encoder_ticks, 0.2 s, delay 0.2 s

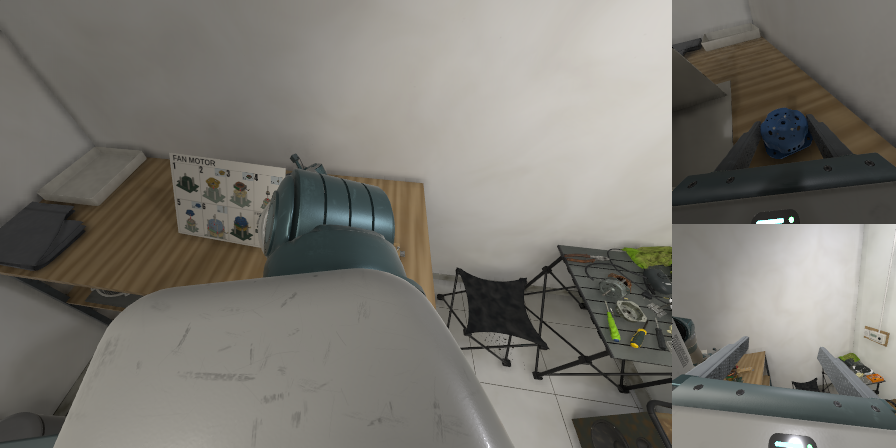R joints 21 38 36 125 -60 88 -4, 442 -309 1435, 35 93 -7, 89 -36 -27, 128. L joints -21 38 56 52 -20 -74 -84, -100 952 888, -70 47 -54, 56 83 0, 82. Torso joints 923. Base. Head 83 50. Camera 61 78 1644, 8 64 -77, 99 -12 0
2290,2486,2453,3469,1362,3044,2003,128,1808,2483,2682,2636,1823,1212,1098,82,923,0,0,2048,2994,2617

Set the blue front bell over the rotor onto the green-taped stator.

2290,2485,2453,3469,1362,3045,2002,128,1725,2352,2634,3045,1828,1116,980,72,924,0,0,2048,2994,2617
